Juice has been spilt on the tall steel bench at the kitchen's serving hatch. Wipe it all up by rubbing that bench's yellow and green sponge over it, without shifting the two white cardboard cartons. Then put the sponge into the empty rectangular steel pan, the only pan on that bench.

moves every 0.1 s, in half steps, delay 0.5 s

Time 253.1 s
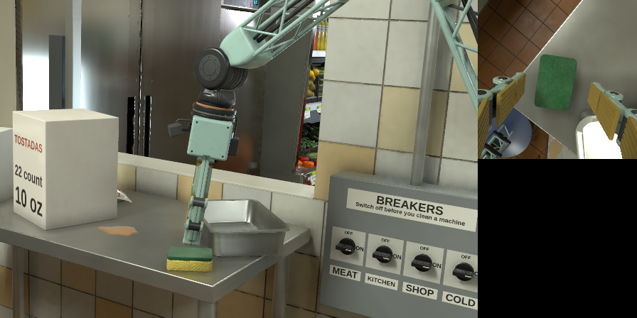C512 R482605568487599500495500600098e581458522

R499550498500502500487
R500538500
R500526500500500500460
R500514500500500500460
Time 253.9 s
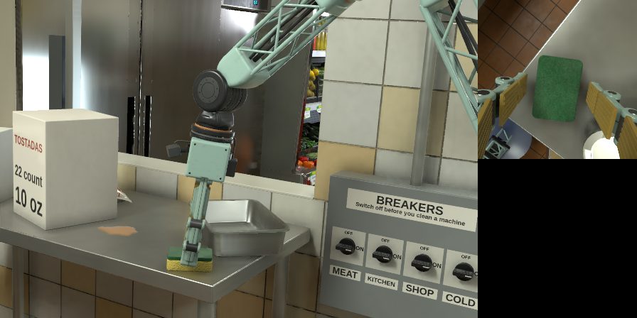C512 R481617568487599500496500600079e575461524

R498498501
R493482511
R481468525499504498500
R459466544499514498500
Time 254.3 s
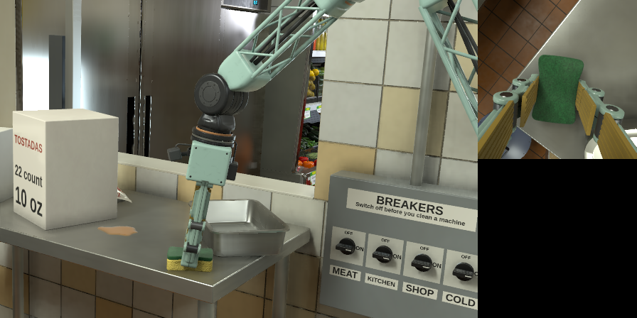C512 R481618568486599500496500600055e575461524

R438476557500524500500
R424488566500532500500
R421496571501536502500
R420502573501538502500
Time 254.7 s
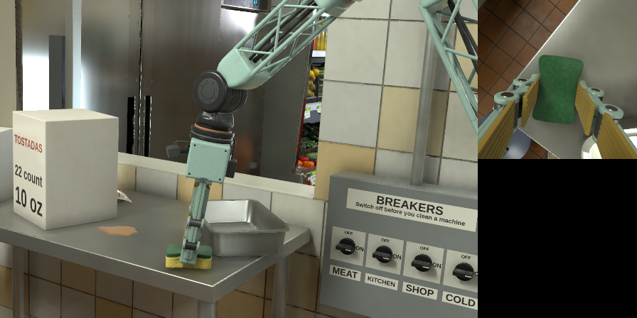C512 R479614570486599500497500600053e575461525

R425504574503538503500
R434504577503538503500
R446504582503538503500
R459506590503538503500
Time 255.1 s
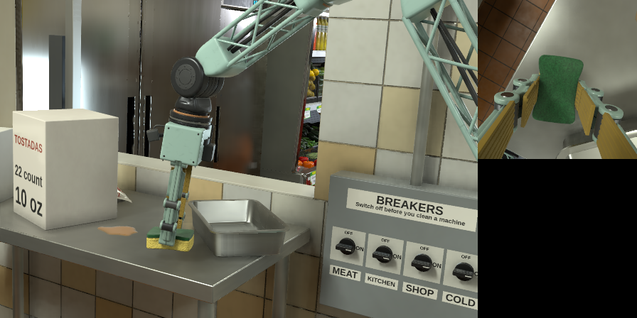C512 R465611583488599502518501598053e565468532

R468508594503538503500
R473508594503538503500
R474506592503536503500
R481506575505528503500
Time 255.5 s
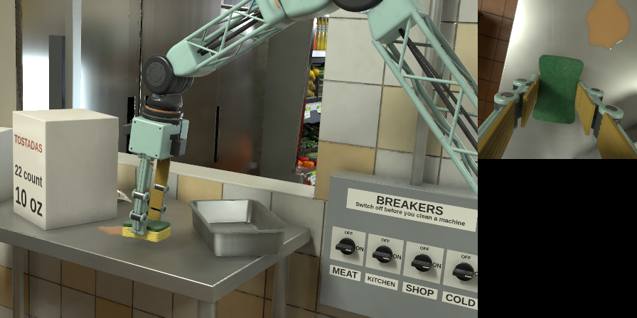C512 R451611599489599505544501590053e554479541

R488504554505520503500
R491502526
R497500509503504503500
hold
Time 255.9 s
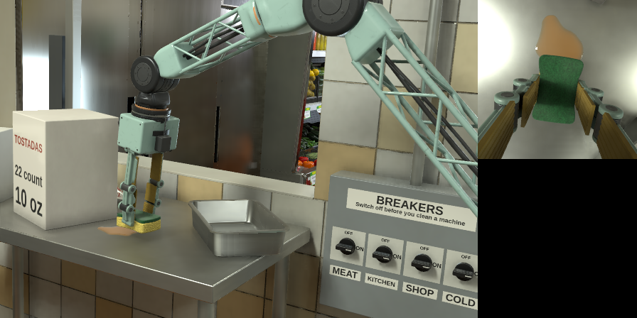C512 R445612618491599507567501574053e546490551

R502500499503500501500
hold
R500512500
R500534500
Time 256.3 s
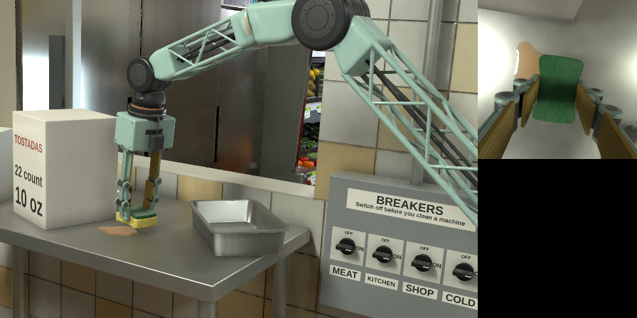C512 R443613625491599509574500568053e544494555

R489542491
R469524474
R456504459
R450506455
